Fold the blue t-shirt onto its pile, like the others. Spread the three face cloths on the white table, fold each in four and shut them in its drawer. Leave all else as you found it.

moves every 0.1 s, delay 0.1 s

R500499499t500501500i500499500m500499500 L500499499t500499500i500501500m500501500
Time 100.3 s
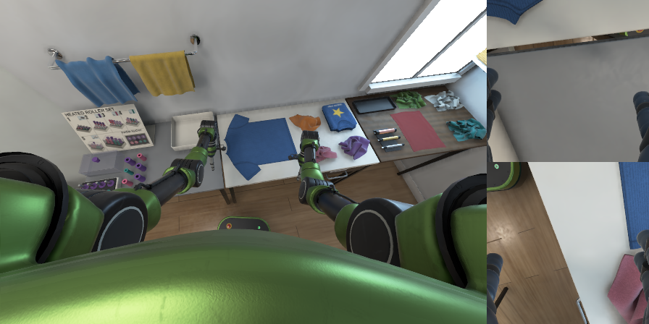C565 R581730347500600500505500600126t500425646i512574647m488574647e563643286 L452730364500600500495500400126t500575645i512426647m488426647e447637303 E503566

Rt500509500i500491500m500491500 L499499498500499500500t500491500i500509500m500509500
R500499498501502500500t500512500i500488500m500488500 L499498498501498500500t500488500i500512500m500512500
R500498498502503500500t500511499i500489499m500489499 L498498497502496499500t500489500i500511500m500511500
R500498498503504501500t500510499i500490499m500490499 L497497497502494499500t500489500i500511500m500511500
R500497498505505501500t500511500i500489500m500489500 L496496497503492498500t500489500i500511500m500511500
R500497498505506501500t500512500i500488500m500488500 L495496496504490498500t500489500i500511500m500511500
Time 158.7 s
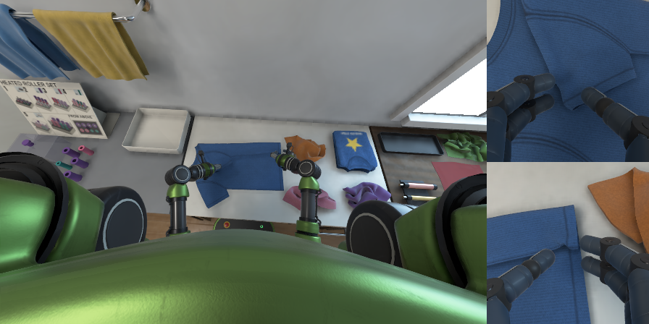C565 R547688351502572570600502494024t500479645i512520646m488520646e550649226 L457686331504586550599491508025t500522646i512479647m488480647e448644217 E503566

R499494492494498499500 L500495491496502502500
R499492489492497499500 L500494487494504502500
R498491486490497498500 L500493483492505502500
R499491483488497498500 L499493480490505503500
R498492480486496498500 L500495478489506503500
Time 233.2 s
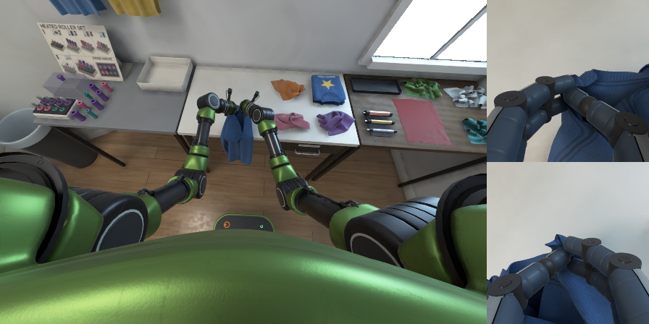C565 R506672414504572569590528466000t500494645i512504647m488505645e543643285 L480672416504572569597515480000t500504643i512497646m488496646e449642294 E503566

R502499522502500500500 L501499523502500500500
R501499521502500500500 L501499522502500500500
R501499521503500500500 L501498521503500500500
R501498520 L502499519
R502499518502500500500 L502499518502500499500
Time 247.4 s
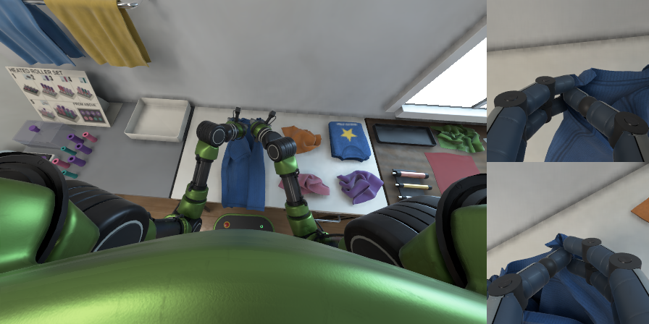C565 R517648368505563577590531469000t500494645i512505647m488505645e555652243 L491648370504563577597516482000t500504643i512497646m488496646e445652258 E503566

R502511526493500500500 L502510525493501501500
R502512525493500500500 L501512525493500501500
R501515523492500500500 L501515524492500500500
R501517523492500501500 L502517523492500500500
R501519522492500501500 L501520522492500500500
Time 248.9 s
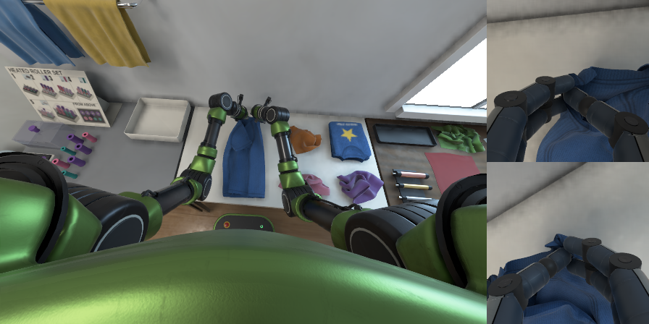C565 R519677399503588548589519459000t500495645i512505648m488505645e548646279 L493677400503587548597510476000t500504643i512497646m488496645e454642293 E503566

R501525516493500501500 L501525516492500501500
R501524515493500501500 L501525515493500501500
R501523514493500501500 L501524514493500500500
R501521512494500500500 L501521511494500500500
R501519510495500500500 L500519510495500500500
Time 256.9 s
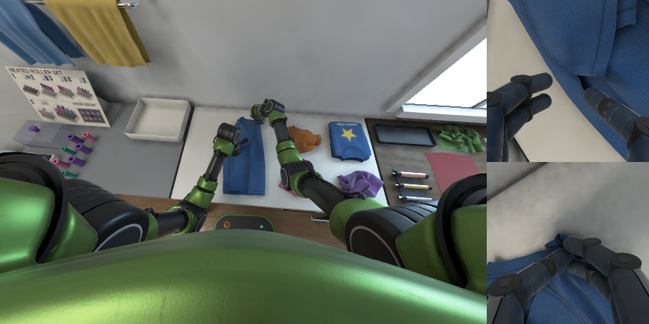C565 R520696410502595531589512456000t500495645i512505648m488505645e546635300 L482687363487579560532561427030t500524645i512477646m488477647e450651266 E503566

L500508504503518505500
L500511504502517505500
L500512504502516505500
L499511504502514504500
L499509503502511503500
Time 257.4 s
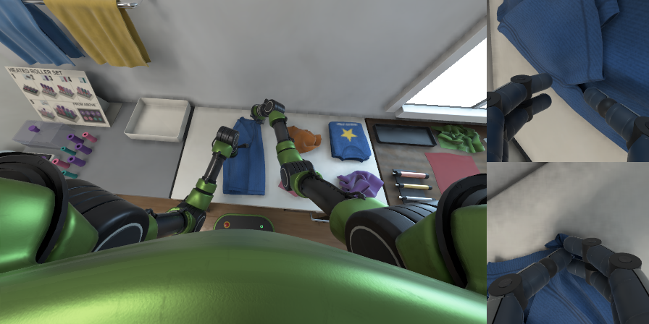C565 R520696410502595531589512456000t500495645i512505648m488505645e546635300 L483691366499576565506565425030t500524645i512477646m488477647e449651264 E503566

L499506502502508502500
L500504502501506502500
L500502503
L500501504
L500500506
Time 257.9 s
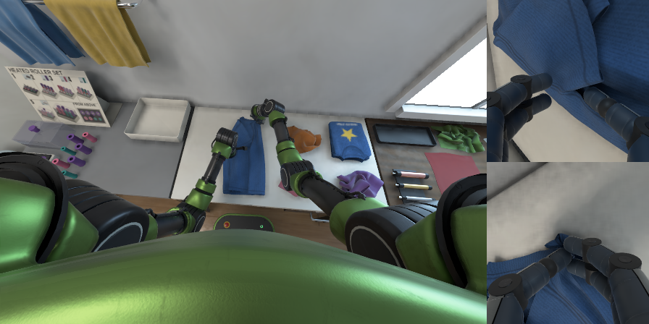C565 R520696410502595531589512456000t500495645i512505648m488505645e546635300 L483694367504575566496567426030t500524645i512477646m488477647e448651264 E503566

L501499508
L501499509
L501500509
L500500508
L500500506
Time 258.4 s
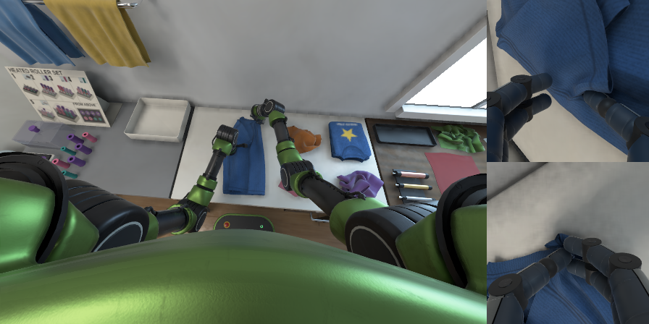C565 R520696410502595531589512456000t500495645i512505648m488505645e546635300 L483694371504575566496567425030t500524645i512477646m488477647e449650267 E503566

L500499504
hold
hold
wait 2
L500500498t500496500i500504500m500505500
L500501498t500495500i500505500
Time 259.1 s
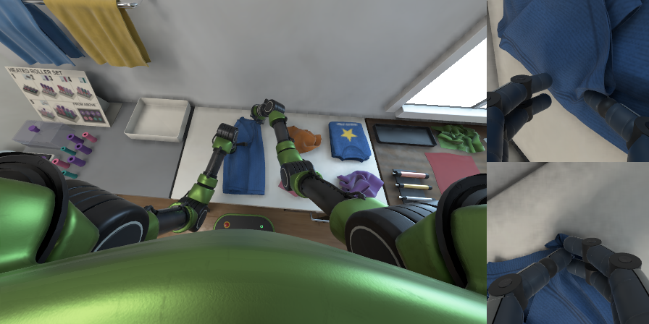C565 R520696410502595531589512456000t500495645i512505648m488505645e546635300 L483694373504575566496567425030t500524645i512477646m488477647e450650269 E503566

L500502497t500495500m500505500
L500502498t500495500i500505500m500506500
L500502498t500495500i500505500m500505500
L500502498t500495500i500505500m500506500
L500502497t500495500i500505500m500506500
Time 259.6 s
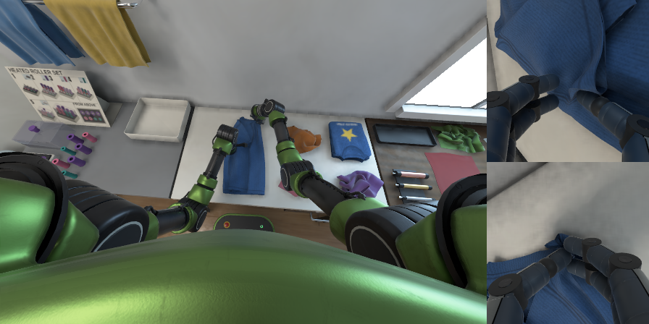C565 R520696410502595531589512456000t500495645i512505648m488505645e546635300 L483695372504575566496567426015t500516645i512484647m488485647e450650268 E503566

L500502497t500495500i500505500m500506500
L500502497t500495500i500505500m500506500
L500502498t500495500i500505500m500506500
L500501498t500495500i500505500m500506500
Lt500495500i500505500m500506500
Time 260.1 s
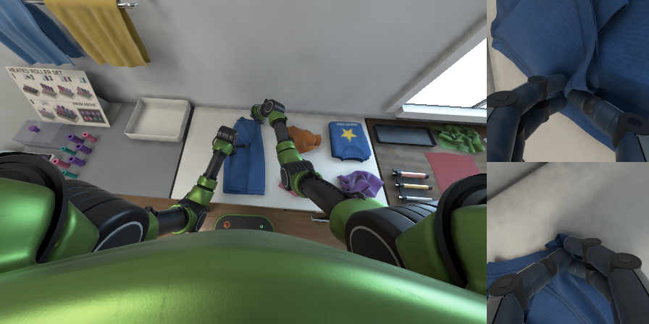C565 R520696410502595531589512456000t500495645i512505648m488505645e546635300 L483697371504575567496567426000t500509646i512491647m488493647e450650267 E503566

Lt500495500i500505500m500506499
Lt500494500i500506500
Lt500498499i500506500
Lt500488494i500509496m500512495
Lt500478488i500517491m500519491
Lt500471482i500521487m500523487
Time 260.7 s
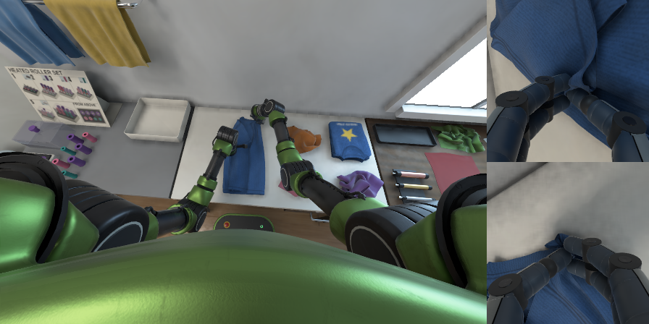C565 R520696410502595531589512456000t500495645i512505648m488505645e546635300 L483697371504575566496567425000t500507647i512496648m488497648e449650267 E503566

hold
Lt500472483
hold
L500498499i500521489
L500495499
L500490499
L500486499
L500484500
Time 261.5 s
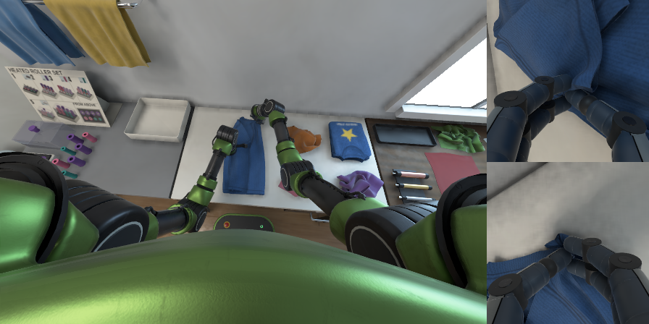C565 R520696410502595531589512456000t500495645i512505648m488505645e546635300 L483694371504575566496567425000t500506646i512496647m488498647e450650267 E503566

L501483499
L502482500
L503483499
L504484499
L503487499
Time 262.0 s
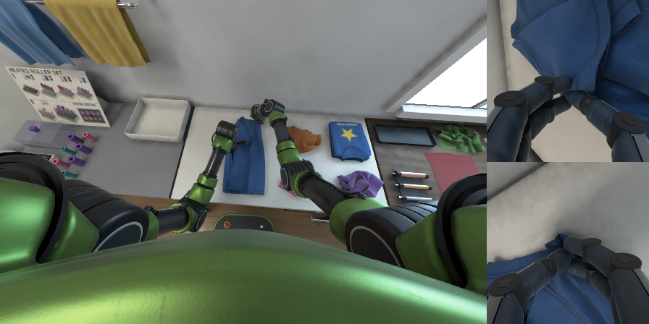C565 R520696410502595531589512456000t500495645i512505648m488505645e546635300 L484687371504575566496567426000t500506646i512496647m488498647e450650268 E503566

L502491499
L501495499
hold
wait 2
L500497499
L501494499
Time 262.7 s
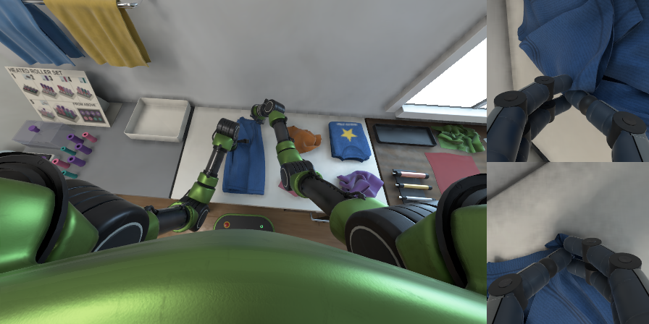C565 R520696410502595531589512456000t500495645i512505648m488505645e546635300 L484684371504575566496567425000t500506646i512496647m488498647e451650269 E503566

L503489499
L504487499
L507489499
L509493499
L513499499
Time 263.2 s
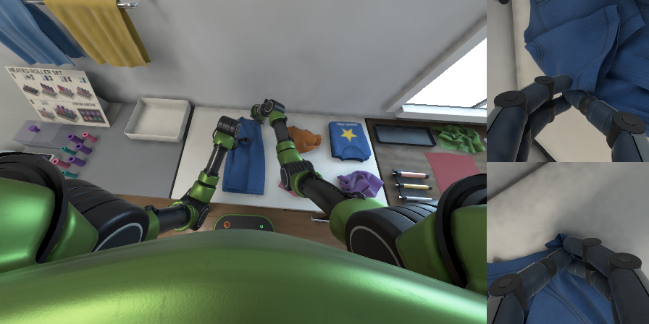C565 R520696410502595531589512456000t500495645i512505648m488505645e546635300 L486680371504575566496567425000t500506646i512496647m488498647e451650270 E503566

L516503498
L518507497
L519508497501501500500
L517510497
L515510498
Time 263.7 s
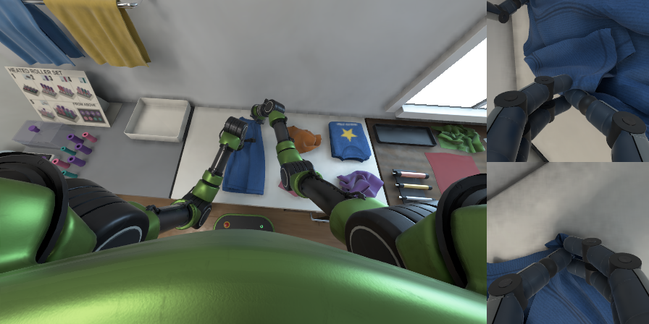C565 R520696410502595531589512456000t500495645i512505648m488505645e546635300 L493682371503574567496567426000t500506646i512496647m488498647e453649272 E503566

L513512498
L512513498
L511515498
L509515498
L507515498
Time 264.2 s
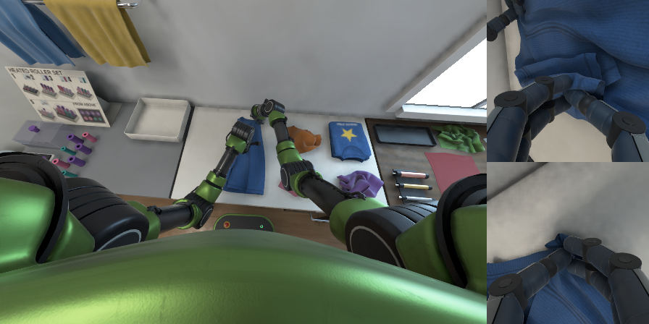C565 R520696410502595531589512456000t500495645i512505648m488505645e546635300 L499688370504574567495567426000t500506646i512496647m488498647e455649272 E503566

L506513497
L504511498
L503508498
hold
hold
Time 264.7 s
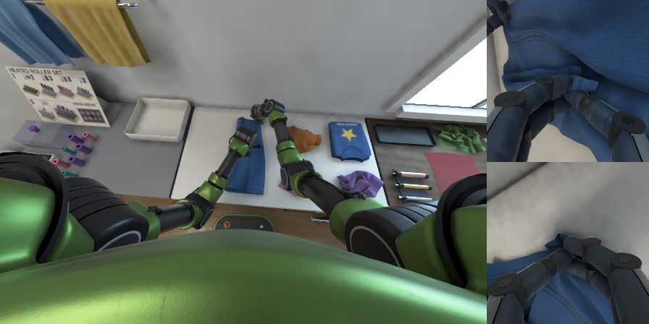C565 R520696410502595531589512456000t500495645i512505648m488505645e546635300 L502694369504574567495567426000t500506646i512496647m488498647e455649272 E503566

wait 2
Lt500475485i500520489m500520489
L499498499t500487492i500509494m500509494
L499496499t500506498i500492498m500490499
L500495499t500515500i500484500m500485500
L500496499t500519501i500482501m500485500
L500496499t500514501m500485500
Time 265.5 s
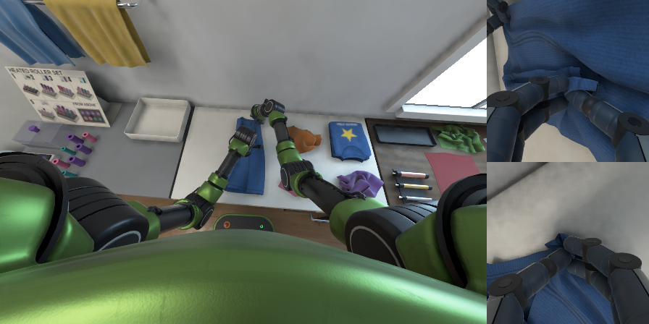C565 R520696410502595531589512456000t500495645i512505648m488505645e546635300 L502693369504574567495567426003t500511644i512490646m488491646e455649272 E503566

Lt500506500i500494500m500492500
Lt500501500i500499500
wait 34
L500499497
L500498496
L500497494
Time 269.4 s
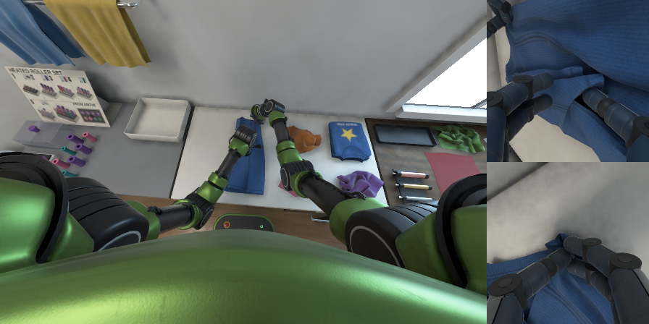C565 R520696410502595531589512456000t500495645i512505648m488505645e546635300 L502692369504574567495567426028t500523645i512478647m488478646e455649271 E503566

L499496492
L499495491
L498495490
L498494490
L498492492500499499500
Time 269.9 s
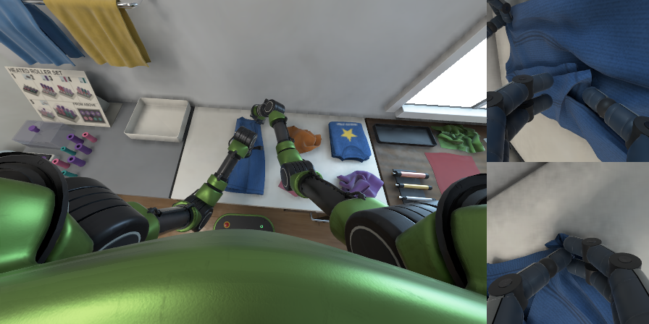C565 R520696410502595531589512456000t500495645i512505648m488505645e546635300 L501691366504574567495567426028t500523645i512478647m488478646e454650269 E503566

L498491495498496497500
L496490498497493495500
L492488501495489492500
L487486504494486490500
L482485507494484489500
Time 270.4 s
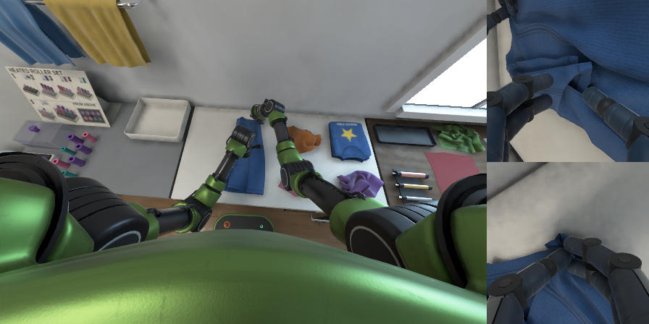C565 R520696410502595531589512456000t500495645i512505648m488505645e546635300 L500687364503576565505565424028t500523645i512478647m488478646e453650269 E503566

L477484510494484489500
L474484511494484489500
L473485512494484489500
L473487513494483489500
L474489514494483489500
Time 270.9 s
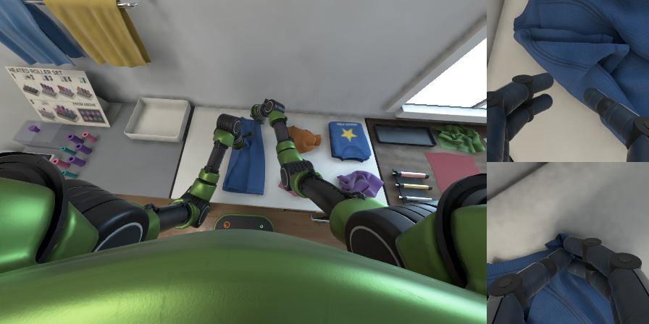C565 R520696410502595531589512456000t500495645i512505648m488505645e546635300 L490680368502582557535553423028t500523645i512478647m488478646e452649273 E503566

L476491515493484489500
L478494515493484489500
L481497515493483491500
L482498516492482493500
L484499517492482494500
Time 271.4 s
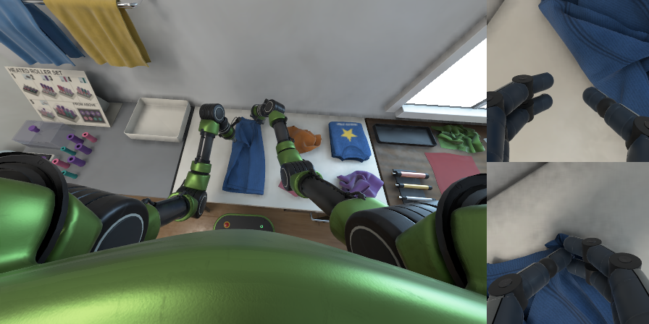C565 R520696410502595531589512456000t500495645i512505648m488505645e546635300 L479677375502587548562537431028t500523645i512478647m488478646e449648280 E503566

R500499499 L485498520491482494500
L486499521491482493500
L486499523491483493500
L487499523492483494500
L487498524492483495500
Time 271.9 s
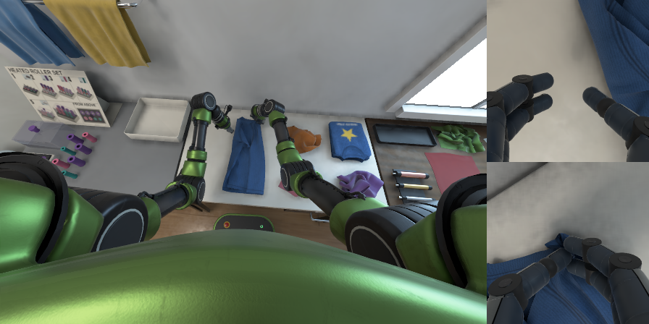C565 R520696410502595531589512456000t500495645i512505648m488505645e546635300 L472677384500594535583520448028t500523645i512478647m488478646e448643291 E503566

L489498522493485495500
L491498520494486495500
L493499517495489496500
L495499514496491497500
L496499511497493497500
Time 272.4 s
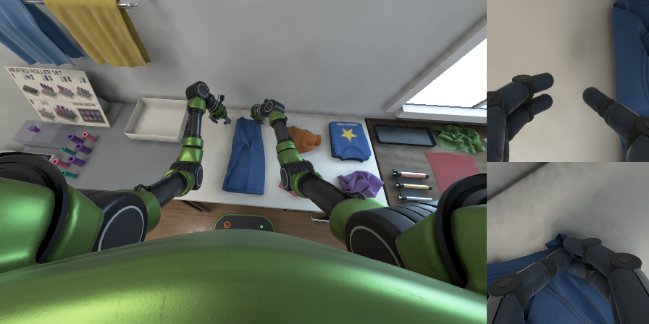C565 R520696410502595531589512456000t500495645i512505648m488505645e546635299 L467677394500597524594508467028t500523645i512478647m488478646e446638301 E503566

L497499508498494498500
hold
hold
L500499499500500500500
hold
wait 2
